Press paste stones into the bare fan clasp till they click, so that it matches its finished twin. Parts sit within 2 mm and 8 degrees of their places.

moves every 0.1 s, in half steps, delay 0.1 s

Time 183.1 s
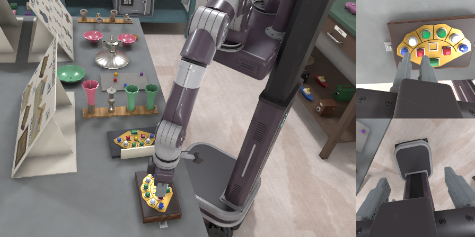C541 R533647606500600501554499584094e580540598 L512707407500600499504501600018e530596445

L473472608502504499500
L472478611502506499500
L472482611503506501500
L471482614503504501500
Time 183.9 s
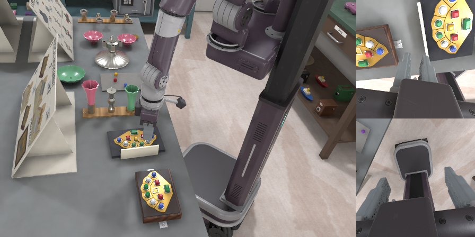C541 R533647606500600501554499584094e580540597 L499697453500600499512501599018e517575469

L468482611502504499500
L468482611502506499500
L468484611503506501500
L469484613503506501500
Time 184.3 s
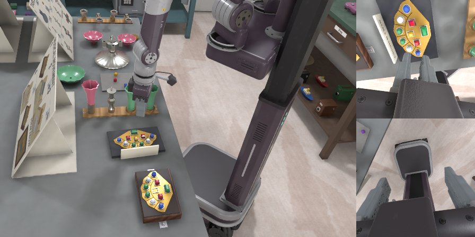C541 R533647606501600501554499584094e580540597 L492694476500600499515501599018e510570484

L468486611
L466490613503504501500
L464492614503506501500
L465494611503506501500
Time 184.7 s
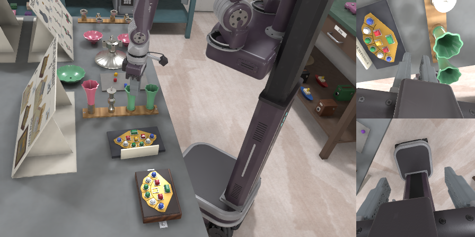C541 R532647606501600501554499584094e580540597 L484691503500600499519501598018e504567506

L465498611503504501500
L465504611504504502500
L465510611503506501500
L464516609503506501500
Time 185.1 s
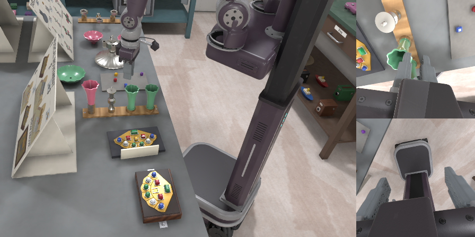C541 R532647606500600500554499584094e580540597 L477692523500600499522501598018e502569518

L464520609503506501500
L465524608
L464530606503504501500
L463536605503506501500
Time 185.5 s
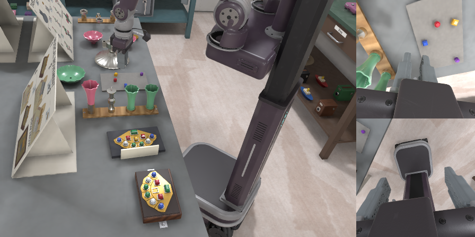C541 R532647606500600500554499584094e580540597 L469697546500600499525501597018e499576533

L465544596
L471554583
L480564559504502502500
L490570530
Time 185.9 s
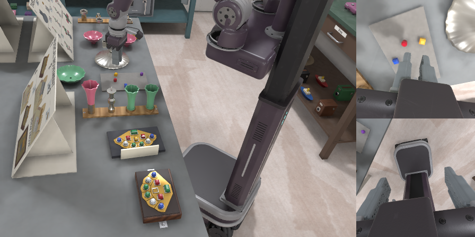C541 R532647606500600500554499584094e581540597 L461709565501600499528501596018e494593547

L498564508
L501544502
L502524499
L503510501
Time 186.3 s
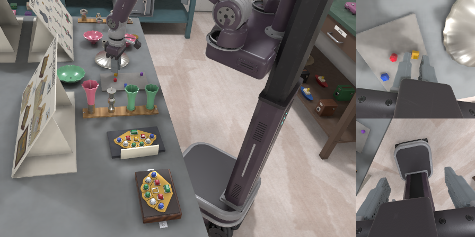C541 R533647606500600500554499584094e581540597 L461719567500600500528500596018e493602549

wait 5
L502498499
hold
hold
L503508498
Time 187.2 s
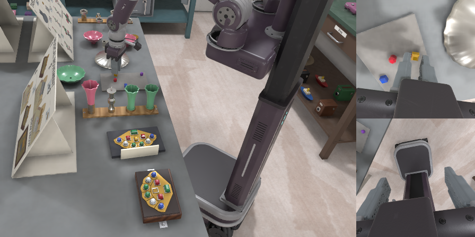C541 R533647606500600500554499584094e581540597 L461720567500600500528500596018e493603549

L502516496
L501516497
L500510500
hold
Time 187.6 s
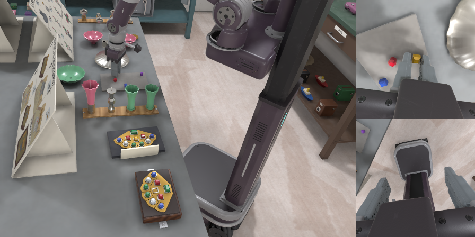C541 R533647606500600500554499584094e581540597 L461723566500600500528500596018e492605549

hold
L503498501500500500482
hold
hold
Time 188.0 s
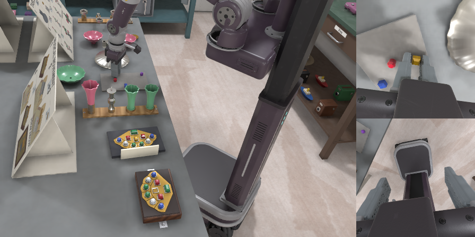C541 R533647606500600500554499584094e581540597 L461723566500600500528500596012e492606549

hold
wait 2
L502474499
L502448499
L502428496
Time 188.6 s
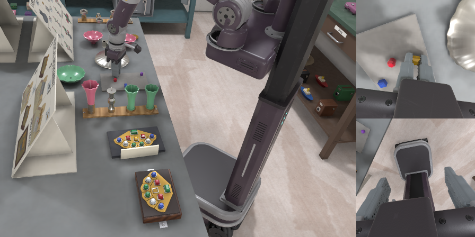C541 R532647606501600500554499584094e581540597 L461722566500600500528500596012e493604549

L507418489
L516420462499496498500
L528432431499494498500
L534444411499492498500
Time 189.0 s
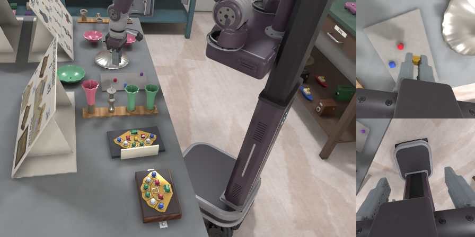C541 R533647606501600500554500584094e581540597 L462706563499600500527500596012e495589545

L539456399499490498500
L539464396497490499500
L541470395497490499500
L540474393497490499500
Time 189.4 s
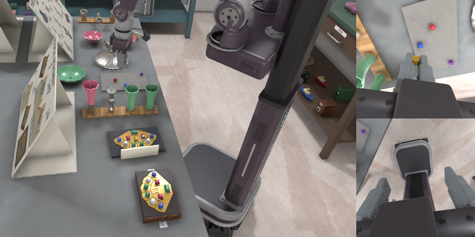C541 R533647606501600500554500584094e580540597 L470696543499600501521499598012e499576532

L540478393497488499500
L541484391499488498500
L540490389499490498500
L540496389497490499500
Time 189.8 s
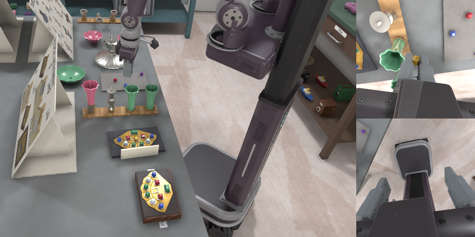C541 R533647606501600500554500584094e580540597 L478691520499600501513499599012e502569517

L538500390497488499500
L540504389497488499500
L539508387497490499500
L537510388497490499500
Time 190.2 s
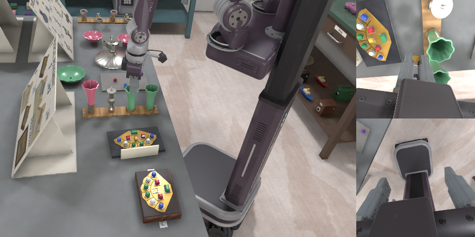C541 R532647606501600500554500584094e580540598 L486692497500600502505498600012e506567500

L537512388497488499500
L538514390497488499500
L537516388496490498500
L537518388496490498500
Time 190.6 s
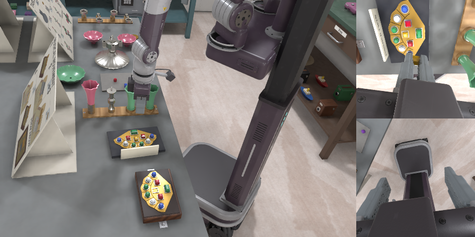C541 R532647606500600500554500584094e580540598 L493694473499600502497498600012e511570483

L535518389497488499500
L535518389496488500500
L532518389496490500500
L532518389497490499500
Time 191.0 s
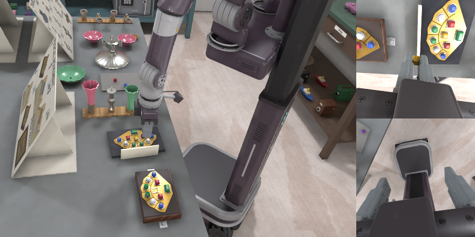C541 R533647606500600500554500584094e580540598 L500699447500600501488499599012e519578464

L531518390497490499500
L530524392497490499500
L529530398497490499500
L526540416
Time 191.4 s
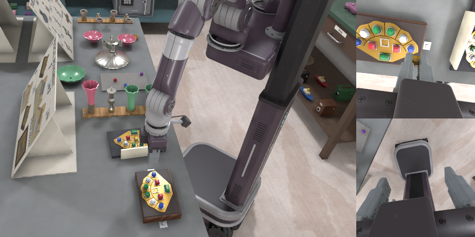C541 R533647606500600500554500584094e580540598 L506703427500600501481499598012e523585455

L519546439
L510542466497498499500
L503530489
L502514499498500501500
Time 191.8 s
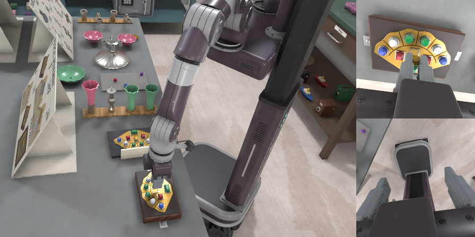C541 R533647606500600500554499584094e580540598 L509712413500600501478499598012e526597448

hold
hold
hold
L501506502
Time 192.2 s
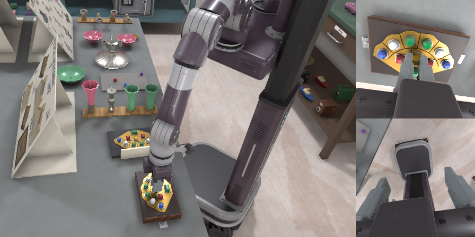C541 R533647606500600500554499584094e580540598 L510714413500600500478500598012e526599447

L501512502
L500512500
L500508500
L501510502
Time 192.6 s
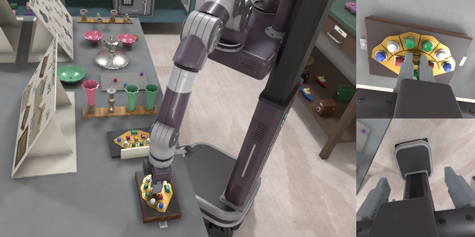C541 R533647606500600500554499584094e580540598 L509717413500600500478500598012e526601447

L501514502
L501516502
L501518502
hold
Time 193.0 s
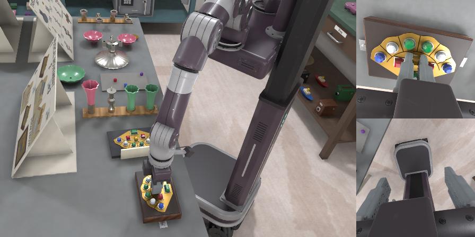C541 R533647606500600500554500584094e580540597 L509717413500600500478500598012e526602447

hold
L501510502
L501502502
L501498502
L501494502
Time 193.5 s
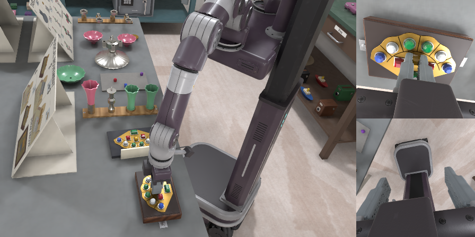C541 R533647606500600500554499584094e580540597 L509717413500600500478500598012e526601447

hold
hold
L501494502500500500510
L501494502500500500505
hold
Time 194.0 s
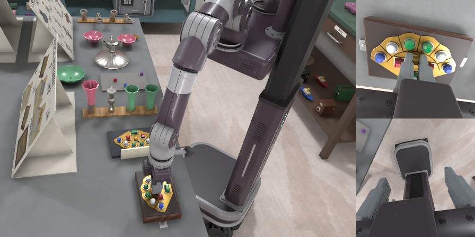C541 R533647606500600500554499584094e581540598 L509717413500600500478500598021e526601447

hold
L501496502
L501480502
L502460503
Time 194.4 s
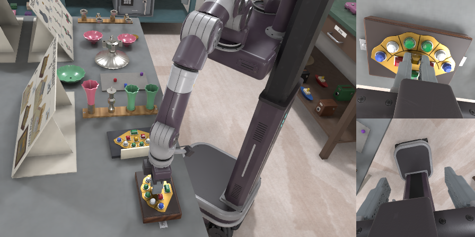C541 R533647606500600500554499584094e580540598 L509717413500600500478500598017e526600447

L507438512
L513424525500500500523
L515430533
L515444533
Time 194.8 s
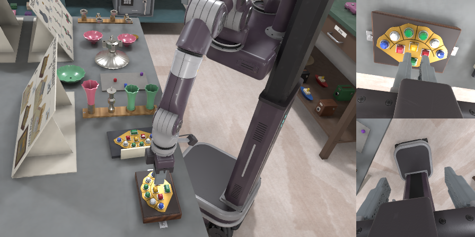C541 R533647606500600500554499584094e580540598 L511703416499600499478501598034e528585452

L513462525
L509476515
L505488509
hold
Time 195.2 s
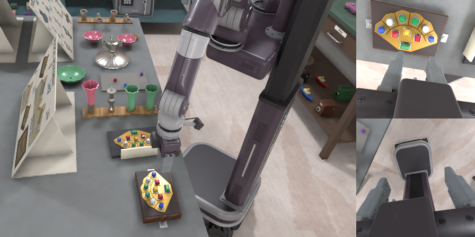C541 R533647606500600500554499584094e580540597 L513696420500600499478501598040e530579454

hold
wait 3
L499498503
hold
hold
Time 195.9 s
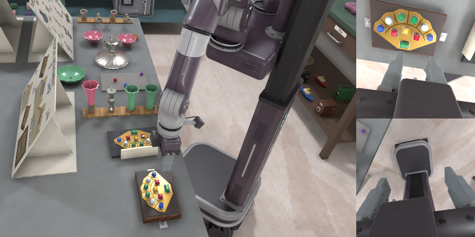C541 R533647606500600500554499584094e580540598 L513695421500600500478500598040e530579454

hold
hold
hold
hold
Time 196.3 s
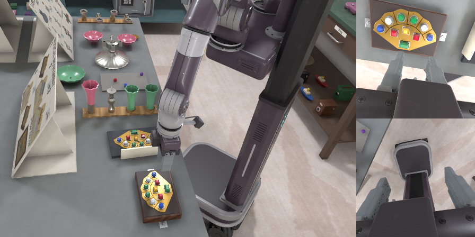C541 R533647606500600500554499584094e580540598 L513695421500600500478500598040e530579454

hold
hold
hold
hold
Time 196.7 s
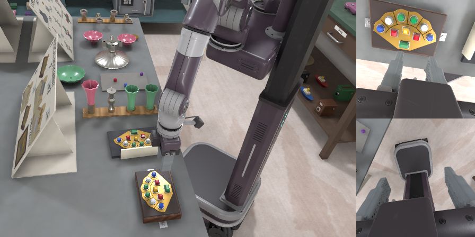C541 R533647606500600500554499584094e580540598 L513695421500600500478500598040e530579454

done
